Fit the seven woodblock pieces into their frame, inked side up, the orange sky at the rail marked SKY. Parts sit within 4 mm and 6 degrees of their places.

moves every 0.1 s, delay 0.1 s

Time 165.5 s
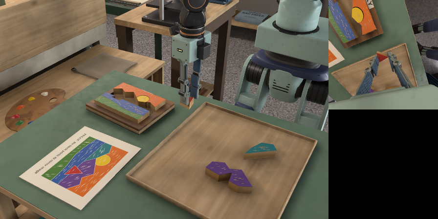C533 R514625459501600499566500575033e573495475

R449500519500497501500
R450500518500498501500
R449500519500498501500
R450501519499497501500
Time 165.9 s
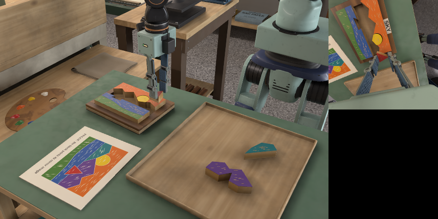C533 R492625467501600500563500578033e559504477

R452502518499497501500
R455504516500498501500
R464505513500498501500
R477507509
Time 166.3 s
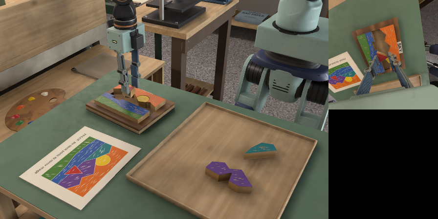C533 R471626475501600500560500580033e546514482

R488506505
R496504501
hold
hold
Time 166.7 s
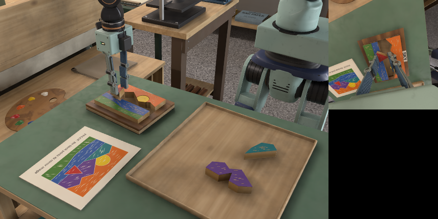C533 R466628476500600499559500581033e543517483

R500500500
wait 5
R500501500
R501502500
R501504500
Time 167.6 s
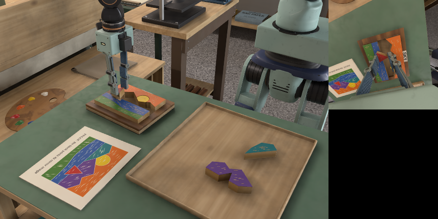C533 R466628476500600499559501581033e543517483

R500504499
R500504499
R500505500
R500506500
